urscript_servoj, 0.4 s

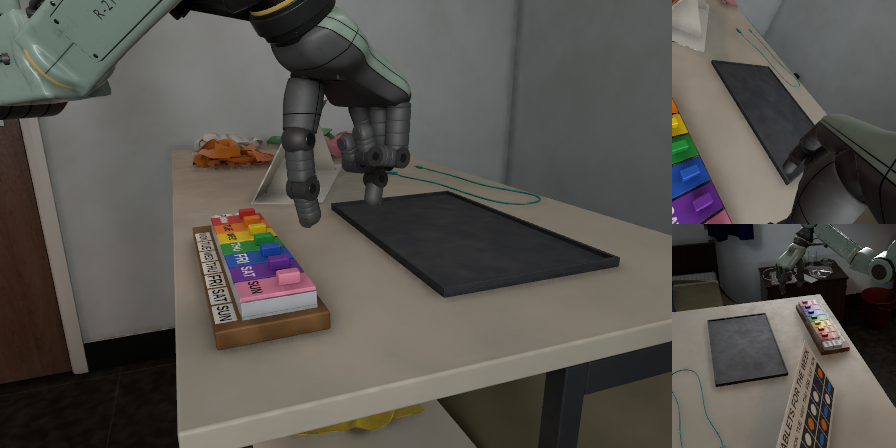R joints 46 27 87 37 -103 -67, 551 -306 121, 0 0 -100, 83 55 -1, 45, tips 19 12 149, 20 100 150, 8 52 89, -14 48 79. Torso joints 699. Base. Camera 448 -745 230, 20 94 -29, 98 -22 -3
servoj([0.7970, 0.4642, 1.5248, 0.6445, -1.7939, -1.1706])
rq_move(156)
set_thumb([0.019, 0.012, 0.149])
set_index([0.020, 0.100, 0.150])
set_middle([0.008, 0.052, 0.089])
set_ring([-0.014, 0.048, 0.079])
set_torso([0.699])
set_base([0.000, 0.000, 0.0000])

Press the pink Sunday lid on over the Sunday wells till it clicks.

servoj([0.7563, 0.6197, 1.2898, 0.6832, -1.8784, -1.4142])
rq_move(150)
set_thumb([0.019, 0.010, 0.149])
set_index([0.020, 0.102, 0.150])
set_middle([0.008, 0.052, 0.090])
set_base([0.000, 0.000, 0.0002])
